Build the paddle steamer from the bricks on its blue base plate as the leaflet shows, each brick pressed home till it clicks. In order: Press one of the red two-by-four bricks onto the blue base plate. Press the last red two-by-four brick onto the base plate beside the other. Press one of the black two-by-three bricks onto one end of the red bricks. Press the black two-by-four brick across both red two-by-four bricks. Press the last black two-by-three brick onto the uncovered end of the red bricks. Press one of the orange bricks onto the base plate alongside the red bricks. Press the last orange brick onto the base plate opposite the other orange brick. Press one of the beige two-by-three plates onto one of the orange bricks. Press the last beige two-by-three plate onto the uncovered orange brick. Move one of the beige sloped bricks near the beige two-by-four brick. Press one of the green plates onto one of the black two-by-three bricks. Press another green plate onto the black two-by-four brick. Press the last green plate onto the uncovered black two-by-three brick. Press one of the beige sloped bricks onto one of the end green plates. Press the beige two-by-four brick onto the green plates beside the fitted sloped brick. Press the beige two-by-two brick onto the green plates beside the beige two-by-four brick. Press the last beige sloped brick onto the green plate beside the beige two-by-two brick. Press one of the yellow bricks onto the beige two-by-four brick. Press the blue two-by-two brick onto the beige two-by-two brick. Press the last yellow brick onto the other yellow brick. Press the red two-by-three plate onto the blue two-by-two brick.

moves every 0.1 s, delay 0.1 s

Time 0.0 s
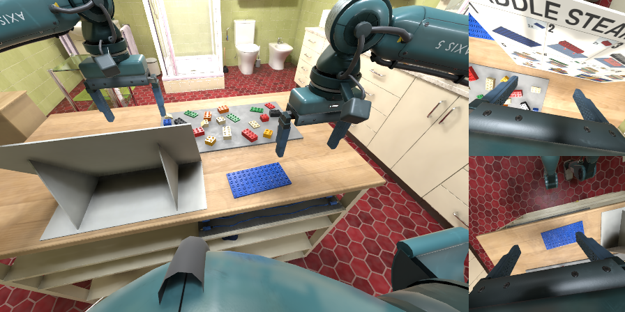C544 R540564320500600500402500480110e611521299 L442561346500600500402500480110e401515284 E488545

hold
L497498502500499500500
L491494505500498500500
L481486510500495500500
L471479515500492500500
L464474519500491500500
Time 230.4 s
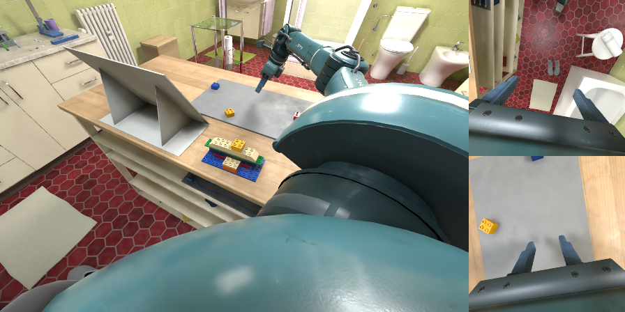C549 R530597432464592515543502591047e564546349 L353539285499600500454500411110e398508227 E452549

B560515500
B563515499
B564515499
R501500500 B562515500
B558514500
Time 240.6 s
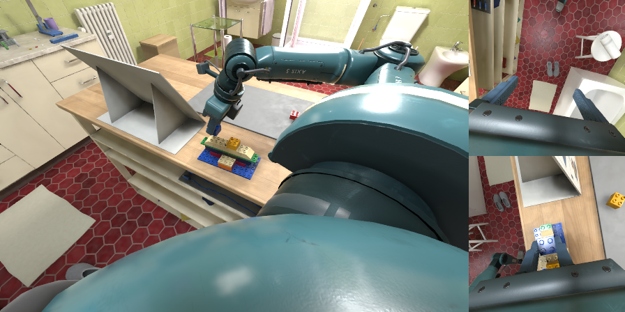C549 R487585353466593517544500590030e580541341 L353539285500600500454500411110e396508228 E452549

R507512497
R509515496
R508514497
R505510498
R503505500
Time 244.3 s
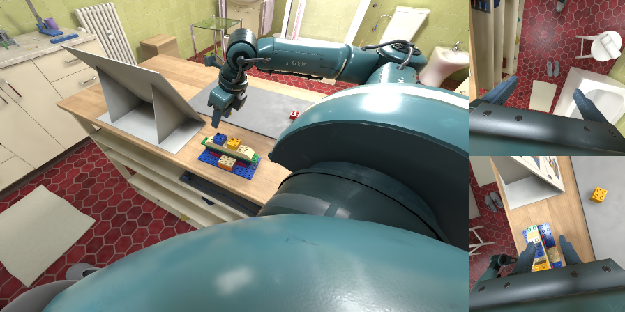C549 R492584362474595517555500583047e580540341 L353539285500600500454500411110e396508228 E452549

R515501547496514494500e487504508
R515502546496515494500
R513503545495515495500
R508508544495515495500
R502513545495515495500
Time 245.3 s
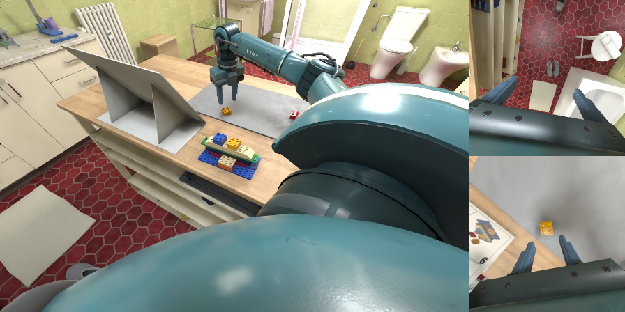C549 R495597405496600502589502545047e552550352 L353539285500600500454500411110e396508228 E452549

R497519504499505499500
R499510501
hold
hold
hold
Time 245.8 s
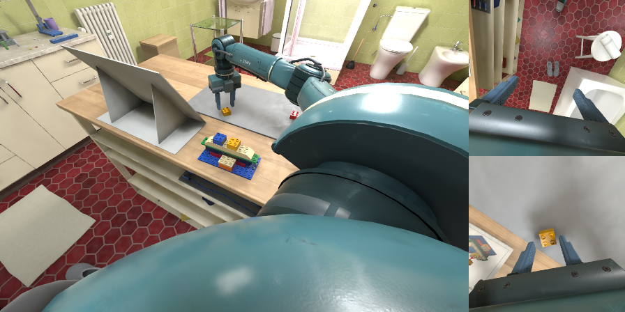C549 R494603407498600500592502539047e546553352 L353539285500600500454500411110e396508228 E452549

hold
hold
R500500501
R499500501
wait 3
R501506500
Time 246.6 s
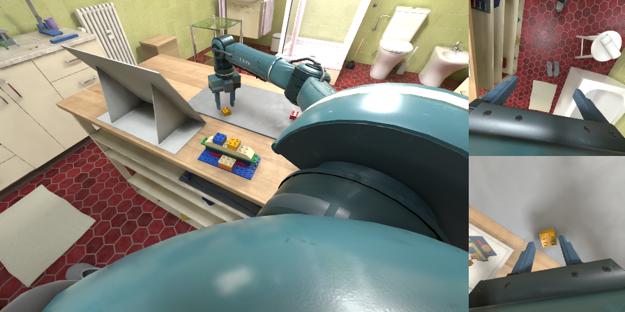C549 R494603407498600500592502539047e545553352 L353539285500600500454500411110e396508228 E452549

R503513500500500499500
R503515500
R501512500
R500508500
R500505500
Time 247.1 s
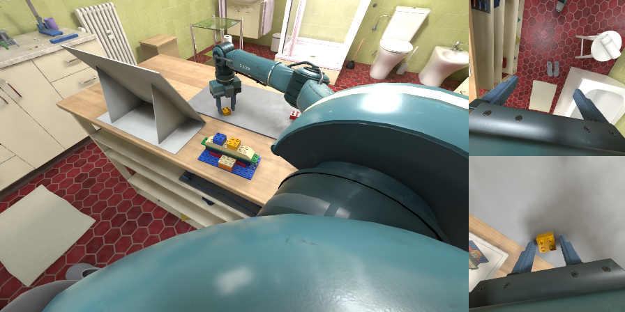C549 R494609407499600500592501539047e545555352 L353539285500600500454500411110e396508228 E452549

hold
R500501500
R500500500500500500460
R500500500500500500460
R500500500500500500460
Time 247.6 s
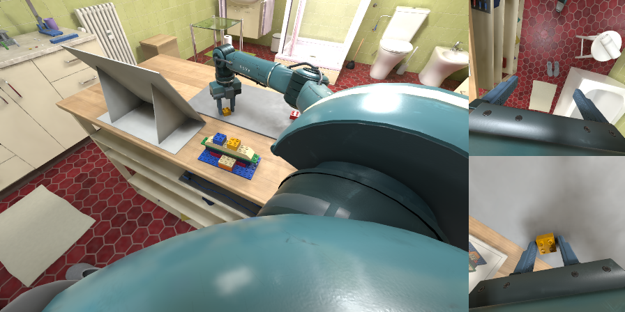C549 R494610407499600500592501539038e545555352 L353539285500600500454500411110e396508228 E452549

R500500500500500500467
hold
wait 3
R500493500
R500483500
R502469500500497500500
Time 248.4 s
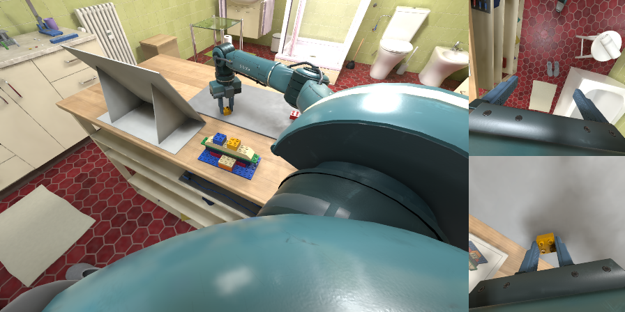C549 R494608407499600500592501539030e545555352 L353539285500600500454500411110e396508228 E452549

R505458496500494500500
R510454487500490500500
R513457476499487500500
R513465465499486500500
R510473457499485500500
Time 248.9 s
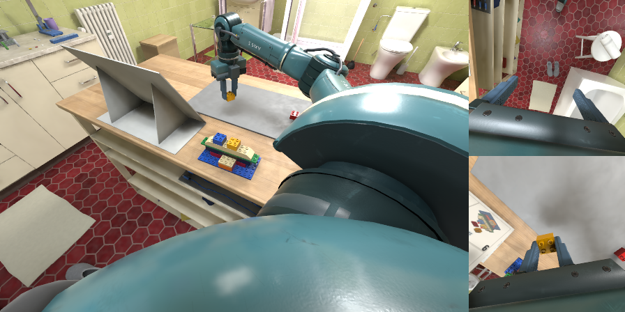C549 R499587400499600501585501553030e553548352 L353539285500600500454500411110e396508228 E452549

R507482450499484500500
R504489447499484500500
R502495446499485500500
R500498445499485500500
R498500445498484500500
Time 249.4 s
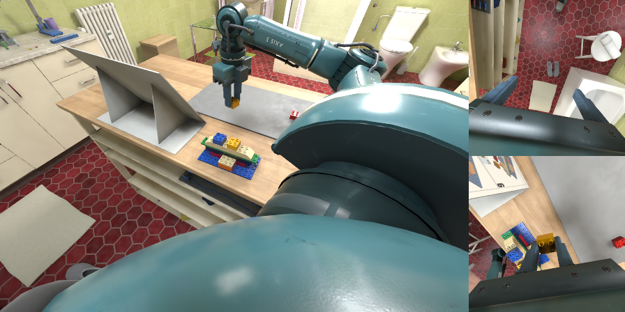C549 R501580374499600501567500574030e568544347 L353539285500600500454500411110e396508228 E452549

R497502445498485500500
R497506449499486500500
R497510455499488500500
R498512469499492500500
R499512483499495500500
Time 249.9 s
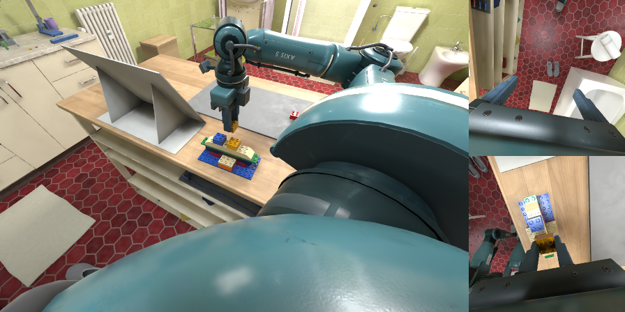C549 R500582349499600501546500589030e573543345 L353539285500600500454500411110e396508228 E452549

R500508493
hold
hold
hold
R502503499
R504506498
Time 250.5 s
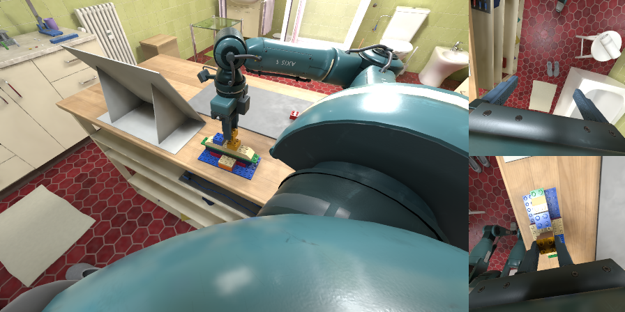C549 R500585346499600500544500590030e574543345 L353539285500600500454500411110e396508228 E452549

R505507498
R504506499
R502504500
R501503500
R501502500
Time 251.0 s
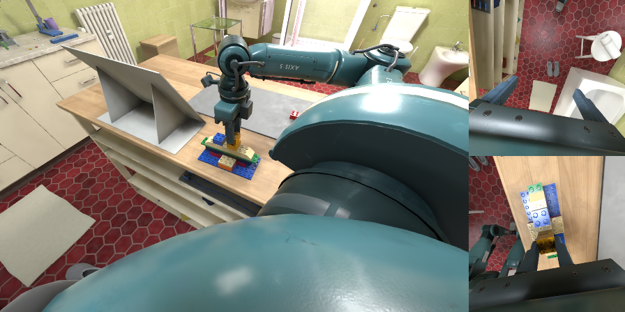C549 R502588345499600500544500590030e576542343 L353539285500600500454500411110e396508228 E452549

R501502500
hold
R500501499
R500501498
R500502498
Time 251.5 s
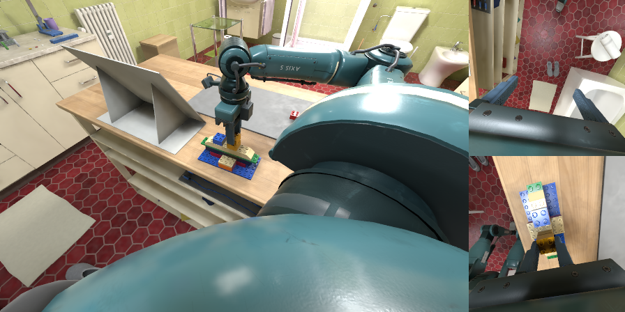C549 R502589345499600500544500590030e577542343 L353539285500600500454500411110e396508228 E452549

R501502499
R502502500
R502505500
R502507500500500499500
R501508500
